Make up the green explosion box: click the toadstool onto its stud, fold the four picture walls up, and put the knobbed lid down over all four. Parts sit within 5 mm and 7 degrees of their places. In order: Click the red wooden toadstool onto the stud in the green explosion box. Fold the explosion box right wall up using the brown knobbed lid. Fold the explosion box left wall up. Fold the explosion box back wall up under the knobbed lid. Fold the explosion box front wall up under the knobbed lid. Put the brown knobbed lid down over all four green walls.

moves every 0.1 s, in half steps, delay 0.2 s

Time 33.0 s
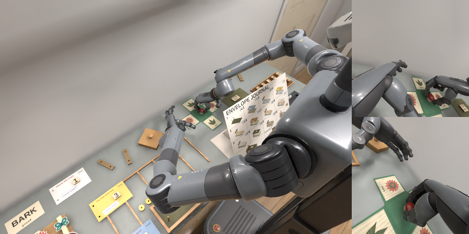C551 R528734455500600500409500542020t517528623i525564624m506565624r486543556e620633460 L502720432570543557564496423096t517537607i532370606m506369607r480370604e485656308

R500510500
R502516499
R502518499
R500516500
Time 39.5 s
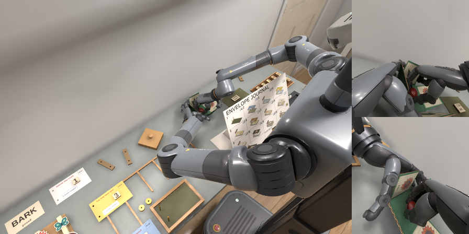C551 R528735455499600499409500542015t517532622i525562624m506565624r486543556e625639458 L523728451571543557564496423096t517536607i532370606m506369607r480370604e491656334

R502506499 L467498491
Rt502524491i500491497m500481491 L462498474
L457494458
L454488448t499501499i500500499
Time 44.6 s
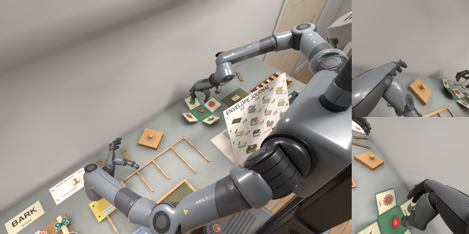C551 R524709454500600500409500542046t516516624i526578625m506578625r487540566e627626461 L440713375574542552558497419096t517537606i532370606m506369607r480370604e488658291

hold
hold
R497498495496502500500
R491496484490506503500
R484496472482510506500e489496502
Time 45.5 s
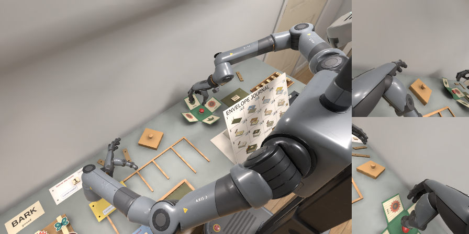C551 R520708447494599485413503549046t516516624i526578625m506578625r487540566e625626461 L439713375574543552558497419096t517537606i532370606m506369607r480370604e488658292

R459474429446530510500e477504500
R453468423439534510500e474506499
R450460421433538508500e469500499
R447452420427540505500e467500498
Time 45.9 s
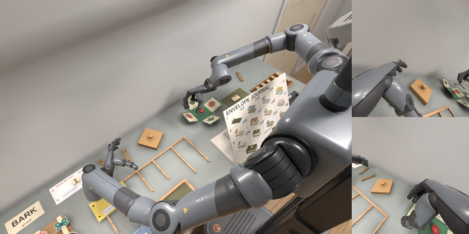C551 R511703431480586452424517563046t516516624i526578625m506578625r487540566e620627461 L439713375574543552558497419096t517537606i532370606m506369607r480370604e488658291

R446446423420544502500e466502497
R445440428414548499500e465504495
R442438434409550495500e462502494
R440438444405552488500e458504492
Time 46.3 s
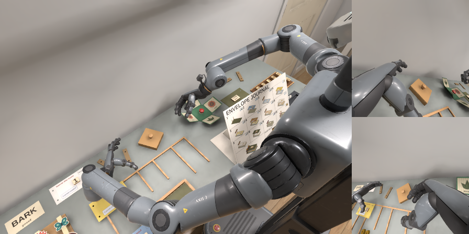C551 R498691413457548424444552565046t516516624i526578625m506578625r487540566e613627461 L439713375574543552558497419096t517537606i532370606m506369607r480370604e488658291

R440442456404554481500e457504490
R441448465399556477500e457498490
R440456472397558474500e454496487
R443466482397560469500
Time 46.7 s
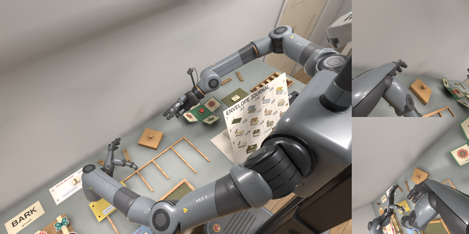C551 R483676402428500431472592528046t516516624i526578625m506578625r487540566e604628459 L439713375574543552558497419096t517537606i532370606m506369607r480370604e488658292

R446478487395560466500
R450494494396560463500
R456506495396560460500
R463516496398560459500e452494477
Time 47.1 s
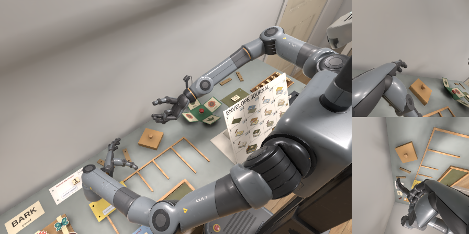C551 R470669400404482479492591460046t516516624i526578625m506578625r487540566e594627456 L439713375574543552558497419096t517537606i532370606m506369607r480370604e488658291

R468528497401562460500e454492476
R474536494403564459500e456490475
R482544492408564461500e457490474
R489548493414566462500e459488473
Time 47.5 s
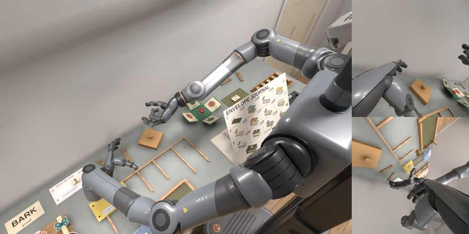C551 R462675401405516528481542412046t516516624i526578625m506578625r487540566e584626451 L439713375574543552558497419096t517537606i532370606m506369607r480370604e488658292

R495550491419568464500e461486472
R500550488423568466500e462488471
R504550491429568469500e465490472
R507548492438568473500e467490471
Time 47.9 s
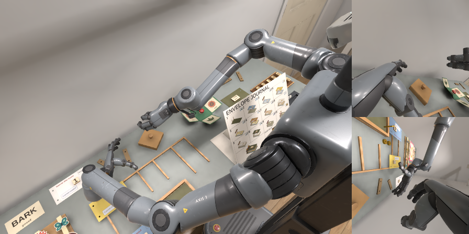C551 R461687400436563544440495420046t516516624i526578625m506578625r487540566e575624445 L439713375574543552558497419096t517537606i532370606m506369607r480370604e488658291

R511546491445566476500e473490474
R514544492451564480500e472488472
R516542495457564481500e475490473
R515536498463560484500e479490475
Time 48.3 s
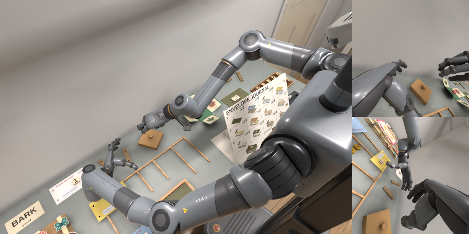C551 R463699397471591531408482465046t516516624i526578625m506578625r487540566e568622439 L439713375574543552558497419096t517537606i532370606m506369607r480370604e488658291

R516532500470554487500e484492479
R516528500475550489500e484494479
R514524501479546491500e484494479
R514522501483540491500e487494482
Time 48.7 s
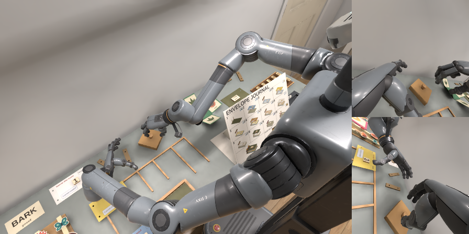C551 R467707396491599513401490512046t516516624i526578625m506578625r487540566e563620434 L439713375574543552558497419096t517537606i532370606m506369607r480370604e488658292

R513518502487534494500e489498485
R511512503491528496500e491498489
R508510502494520497500e495494491
R505506501496512498500e497498495
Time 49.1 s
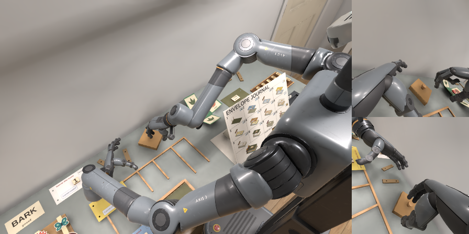C551 R471711396499600502409498541046t516516624i526578625m506578625r487540566e560619430 L439713375574543552558497419096t517537606i532370606m506369607r480370604e488658292

R503502501499506498500
R502500499500502500500
hold
hold
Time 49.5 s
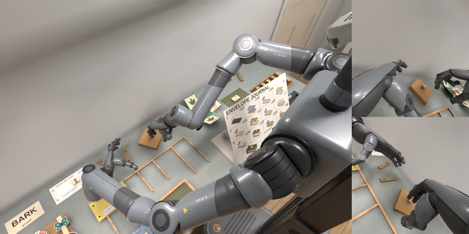C551 R472712397500600500412500548046t516516624i526578625m506578625r487540566e560619429 L439713375574543552558497419096t517537606i532370606m506369607r480370604e488658291

R495502507
R486506515
R473514529
R463520540e491518484
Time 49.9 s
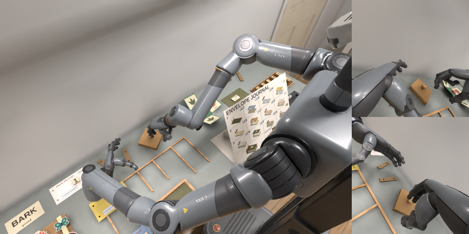C551 R471713398500600500412500548046t516516624i526578625m506578625r487540566e560619429 L439713375574543552558497419096t517537606i532370606m506369607r480370604e488658292

R459524545e491522480
R462526543e491530480
R472530535
R479528524
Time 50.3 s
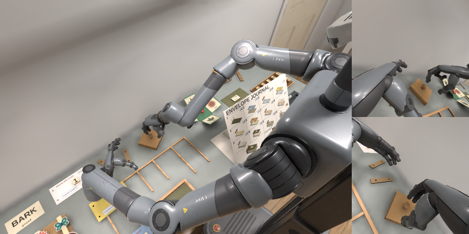C551 R463717406500600500412500548046t516516624i526578625m506578625r487540566e558623426 L439713375574543552558497419096t517537606i532370606m506369607r480370604e488658292

R489522513
R497514506
hold
R500500500
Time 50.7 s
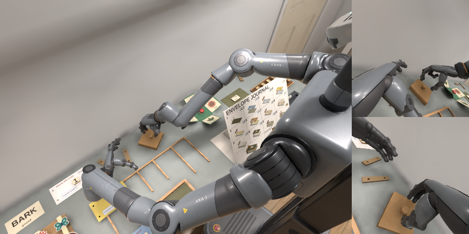C551 R459723411500600500412500548046t516516624i526578625m506578625r487540566e557630422 L439713375574543552558497419096t517537606i532370606m506369607r480370604e488658291

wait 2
R498504501
R498508501
R498516501
R499520503
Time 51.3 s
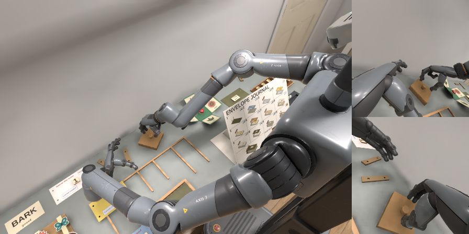C551 R459724411500600500412500548046t516516624i526578625m506578625r487540566e557631422 L439713375574543552558497419096t517537606i532370606m506369607r480370604e488658291

R501524502
R500522500
R500518500
R500510500
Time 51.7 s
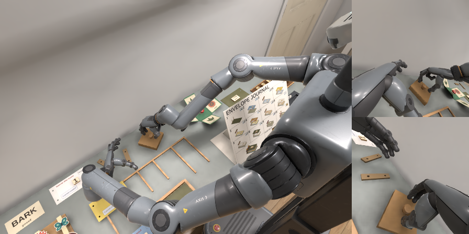C551 R459728411500600500412500548046t516516624i526578625m506578625r487540566e557634420 L439713375574543552558497419096t517537606i532370606m506369607r480370604e488658291

R500506500
hold
hold
Rt500503500i500496500m500497500
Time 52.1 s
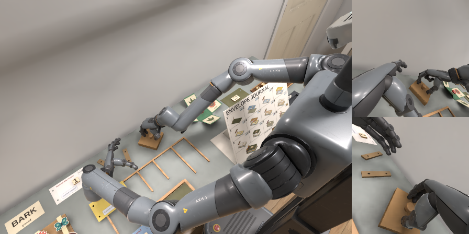C551 R459730411500600500412500548046t516516624i526578625m506578625r487540566e557637418 L439713375574543552558497419096t517537606i532370606m506369607r480370604e488658291

Rt500509500i499490500m500491500
Rt500512500i499487500m500488500
Rt500512500i499486500m500488500
Rt500511500i499493500m500489500
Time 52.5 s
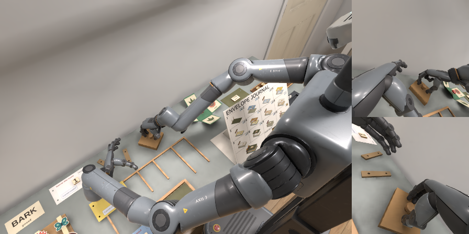C551 R458731411500600500412500548034t516521624i526571625m506572625r487540566e557637418 L439713375574543552558497419096t517537606i532370606m506369607r480370604e488658291

Rt500498500i499494500m500494500
Rt501505498i499494498m500498499
Rt502519494i499487496m500493496r500500498
Rt504532488i499484494m500488494r500500497
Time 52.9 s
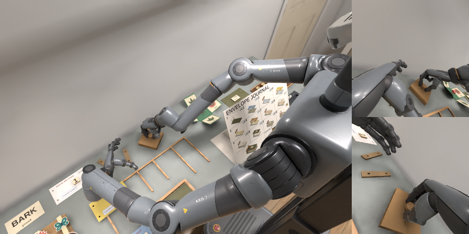C551 R458730411500600500412500548018t516527624i525562626m506562625r487540566e557637418 L439713375574543552558497419096t517537606i532370606m506369607r480370604e488658291

Rt504531488i499484494m500488494
Rt505531488i499482493m500487494r500500497
Rt504527490i499484494m500489495r500500497
Rt504519494i499487496m500492497
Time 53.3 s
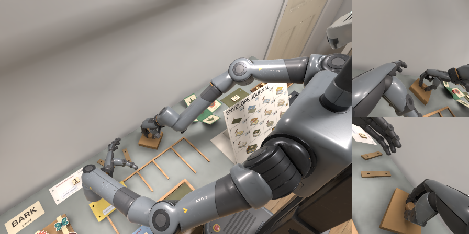C551 R458730411500600500412500548014t516530623i525561625m506561624r487540563e557637418 L439713375574543552558497419096t517537606i532370606m506369607r480370604e488658291

Rt504518494i499488496m500493497r500500497
Lt500498502i500503504m500507503r500501501
Rr500501497 Lt500492507i499510510m500539508r502519508
Lt499483513i498515513m500572492r506566503
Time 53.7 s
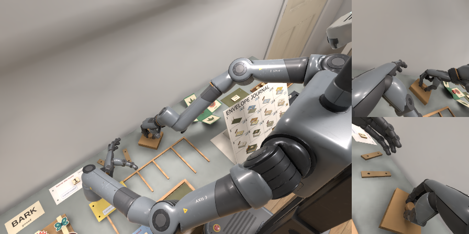C551 R458731411500600500412500548015t516529623i525561625m506561624r487540560e557637418 L439713375574543552558497419096t517537606i532370606m506369607r480370604e488658291

Lt500480513i498519513m500573468r507581478
Rr500501499 Li498515508m500546461r505563454
Lt500491504i499511505
Lm500505491
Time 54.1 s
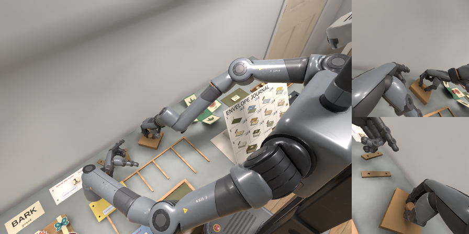C551 R458730411500600500412500548015t516529623i525561625m506561624r487541557e557637418 L439713375574543552558497419085t517519620i530387621m506448592r486445597e488658291

Lm500501497
R500498500 Lr500501498
R500490500
R500480500t503518495i499489496r500501499
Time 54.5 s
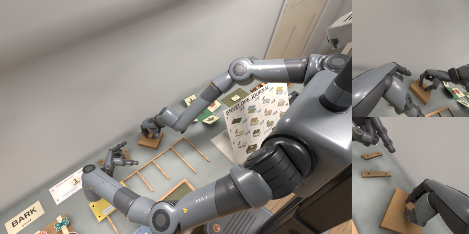C551 R458730411500600500412500548015t516529623i525561625m506561624r487542557e557637418 L439713375574543552558497419070t517512622i529396624m506456575r487459568e488658291

R504462502e499462519
R510446506e502446531
R527440519t503520494i499488496e516438551
R543442531t503521493i499487496e527440563 L503500501
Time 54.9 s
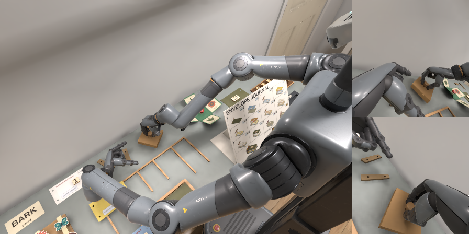C551 R459724412500600500412500548015t516529623i525561625m506560624r486543556e557633421 L439713375574543552558497419070t517512622i529396624m506456575r487460567e488658292

R560450544499494503500t503523492i499486495m500491496e546438575 L512500509498502501500
R574462552498488504500t503524492i499485495 L526504522494502501500
R582478559499480505500 L546508536490504503500
R587488563498470508500t504524492 L561508550489506504500
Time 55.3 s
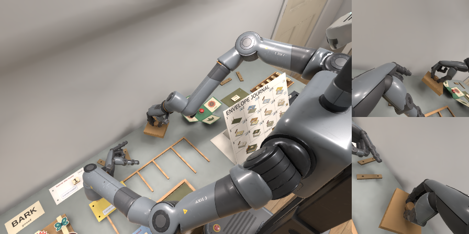C551 R469713419498600500411498546015t516530623i525561625m506560624r486543556e563620434 L441713376575543550557496418070t517512622i529396624m506456575r487460567e488658291

R591498563496466509500 L572512558489506504500e502494487
R592502564496466509500 L574512561487508505500
R591504563498466508500t504523493i499486495 L574512561486508504500
R590502564499464510500 L574510561486506504500
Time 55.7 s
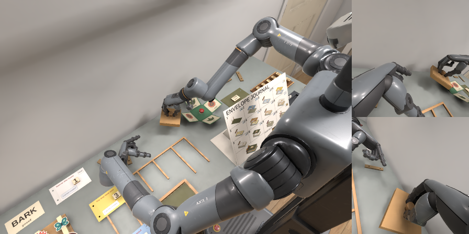C551 R488711432492600498404493526014t516530623i525561625m506560624r486543556e583615452 L454716387576549543554490416070t517512622i529396624m506456575r487460567e489658287

R591502565497464511500 L576512560487506505500
R592502567496466509500t503521493m500492497 L576512560487508505500
R592502567496466509500 L574512561487508505500
R591502565497466511500t503520493i499487495m500493497 L572512560485506506500e485490538
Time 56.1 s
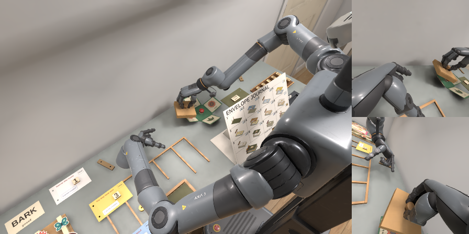C551 R507711445486599494401486500014t516530624i525561625m506560624r486543556e609618461 L471719400576556533550483415070t517512622i529396624m506456575r487460567e488657289

R589504566497466511500t503519494 L570514557487506505500e487490542
R588504565499466510500i499487496 L568514553490506503500e493498543
R581506560498472508500t503520493 L558518545492504502500
R575508554499478505500t503521493i499486495m500492497 L551522537
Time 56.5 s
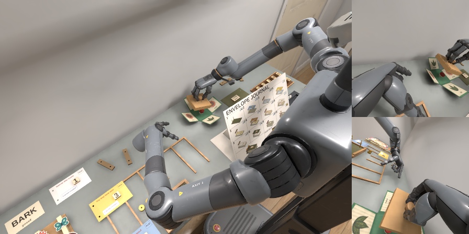C551 R527711459480597488406478476015t516529624i525561625m506560624r486543556e629622461 L487722412576561523546476414070t517512622i529396624m506456575r487460567e486656298

R561510546499488503500 L543524531
R550514536498496501500 L536522526
R534510522 L524514518
R520506514 L515510510
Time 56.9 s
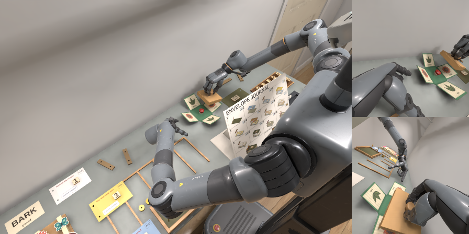C551 R542713470478596485411474463014t516530623i525561625m506560624r486543556e637623460 L497726420576562520545474414070t517512622i529396624m506456575r487460567e487659305

R508504507 L507506505
hold
R500500500
hold
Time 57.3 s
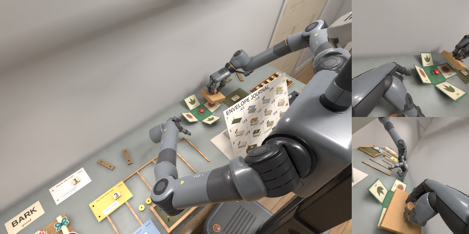C551 R546714473478596484411474464014t516530623i525561625m506560624r486543556e639623459 L501728423576562521545474414070t517512622i529396624m506456575r487460567e488661308

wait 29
Rt504520493m500493497
hold
hold
Rt504522493
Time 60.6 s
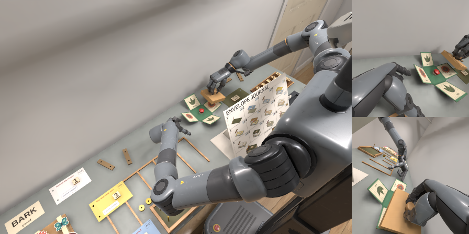C551 R546714473478596484411474464015t516529623i525561625m506560624r486543556e639623459 L500728423576562521545474414070t517512622i529396624m506456575r487460567e488661308

hold
Rt504523493i499485495m500492497
hold
Rm500493497
Rt503522493
Rt503521493i499486495
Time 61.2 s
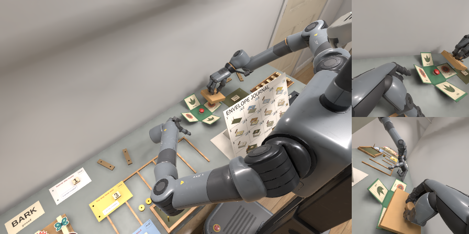C551 R546714473478596484411474464014t517530624i525561625m506560624r486543556e639623459 L500728423576562521545474414070t517512622i529396624m506456575r487460567e488661308

Rt503520494m500494497
Rt503519494
Ri499487495
Rm500494498
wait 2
Rt503520493i499486495m500493497
hold
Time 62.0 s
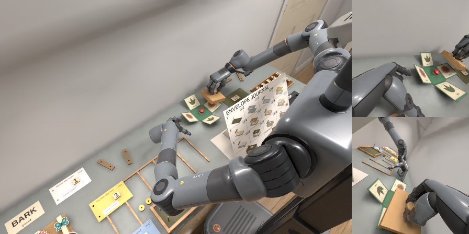C551 R546714473478596484411474464015t517530623i525561625m506560624r486543556e639623459 L500728423576562521545474414070t517512622i529396624m506456575r487460567e488661308

hold
Rt503521493i499485495
Rt503522493
Rm500492497
hold
hold
hold
hold
Rt503521493i499486495m500493497
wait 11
Rt502520494
hold
hold
hold
Rm500494497
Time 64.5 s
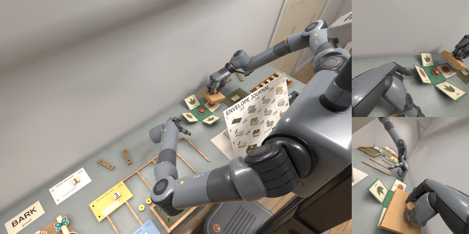C551 R546714473478596484411474464015t516529623i525561625m506560624r486543556e639623459 L500728423576562521545474414070t517512622i529396624m506456575r487460567e488661308

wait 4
Rt503521493i499486495
hold
hold
R501504497500498500500 L503500501
R501512497 L505500504
R501524495500498500500 L508500507
R502532492500496500500 L512500509
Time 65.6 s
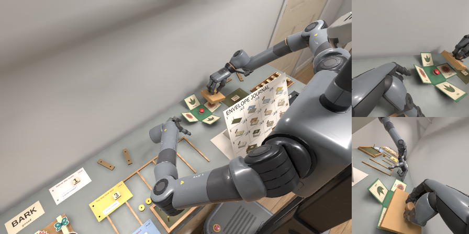C551 R546715473478596484411474463015t516529623i525561625m506561624r486543556e639624459 L501728423575562521545474414070t517512622i529396624m506456575r487460567e488661308

R503536489501496502500 L515502510
R501534490501496502500 L517500509
R498526489 L518498511500502500500
R493514488500498500500 L520492514504504500500
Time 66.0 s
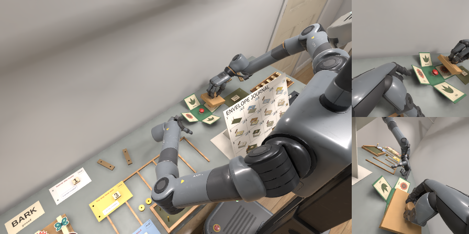C551 R546721471478596484412473461015t516529623i525561625m506561624r486543556e637628459 L503729425576562521545474414070t517512622i529396624m506456575r487460567e488661309

R489498488 L521484516511506498500
R484484488t504522493m500493497 L522476518514512496500
R480470486 L524476521519516493500
R478464482 L526480524526516492500
